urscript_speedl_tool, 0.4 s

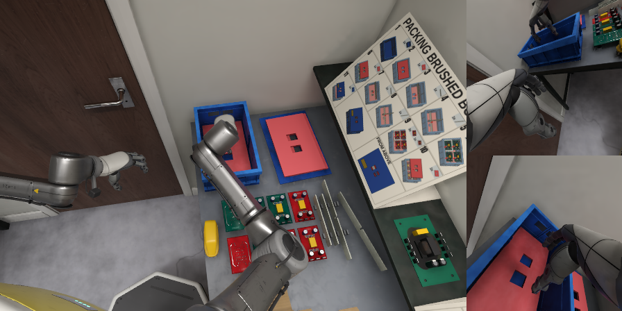R -21 855 538, 16 98 7, -10 -5 99, 84, tips 10 1 136, 25 100 136, 7 102 135, -11 44 71. L -332 866 387, 5 100 -4, -68 0 -74, 81, tips 11 -3 134, 25 -99 135, 7 -100 135, -12 -100 131. Base. Camera 1766, 0 88 48, 100 0 0

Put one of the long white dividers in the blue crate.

speedl(in_tool([-0.125, -0.090, -0.084, -0.04, 0.12, 0.69]), a=5) # right
rq_move(102) # right
set_thumb([0.002, 0.019, 0.001]) # right
set_index([0.000, -0.033, 0.001]) # right
set_middle([0.000, -0.035, 0.000]) # right
set_ring([0.000, 0.000, 0.000]) # right
speedl(in_tool([0.000, 0.000, 0.000, 0.00, 0.00, 0.00]), a=5) # left
rq_move(56) # left
set_thumb([0.000, 0.000, 0.000]) # left
set_index([0.000, 0.000, 0.000]) # left
set_middle([0.000, 0.000, 0.000]) # left
set_ring([0.000, 0.000, 0.000]) # left
set_base([0.000, 0.000, 0.000])
